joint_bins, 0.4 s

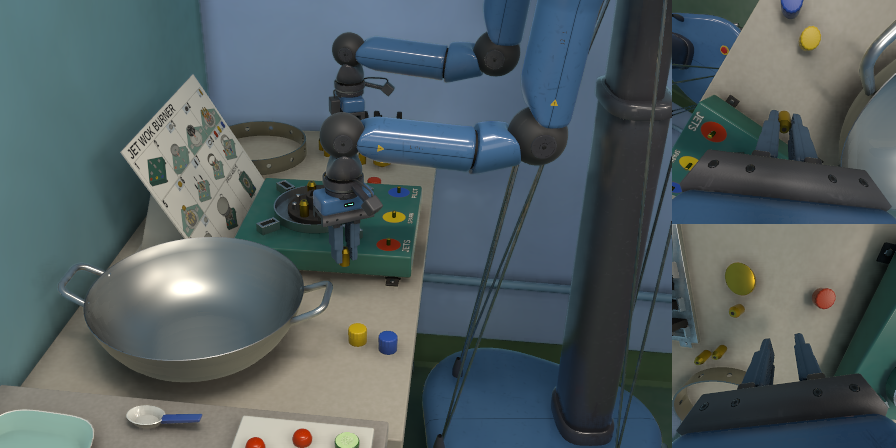R joints 14 -2 96 0 -95 -26, 416 -295 90, 0 1 -100, -21 98 1, 31. L joints 2 -2 100 0 -98 -69, 426 227 111, 0 1 -100, 92 38 0, 18. Torso joints 785. Base. Camera 409 1467 866, 2 -87 -49, -100 -1 -2

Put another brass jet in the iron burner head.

172 129 112 128 144 85 83 82 153 112 127 118 163 0 128 128 128 128
